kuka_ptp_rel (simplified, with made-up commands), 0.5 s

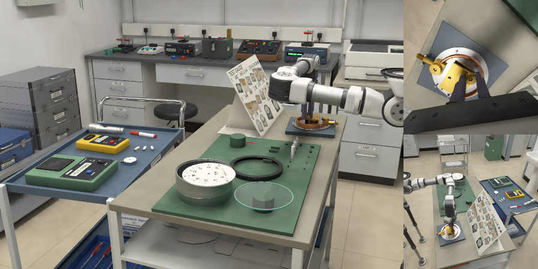R joints -3 95 86 105 83 92 119, 558 -373 69, -2 1 -100, 65 76 -1, 22. Torso joints 612. Base. Camera 342 1399 632, 34 -87 -35, -93 -36 -2

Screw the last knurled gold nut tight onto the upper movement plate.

PTP_REL {A1 0.11, A2 0.01, A3 -0.01, A4 0.02, A5 -0.39, A6 0.22, A7 -0.37}
GRIP(37.3)
